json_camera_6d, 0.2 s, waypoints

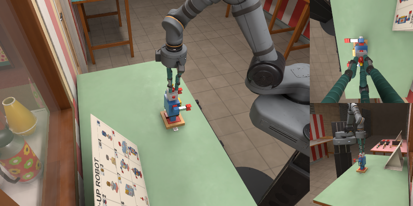R 77 -68 1007, 2 72 70, -54 60 -59, 20. Base. Camera 881, -3 -71 -71
{"arm": {"position": [0.077, -0.068, 1.007], "rotation": [0.839, 0.364, -0.403, -0.543, 0.595, -0.592], "gripper": 0.020}, "base": [0.000, 0.000, 0.000]}

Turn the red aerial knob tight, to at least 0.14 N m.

{"arm": {"position": [0.076, -0.068, 1.008], "rotation": [0.517, 0.592, -0.619, -0.856, 0.373, -0.358], "gripper": 0.000}, "base": [0.000, 0.000, 0.000]}
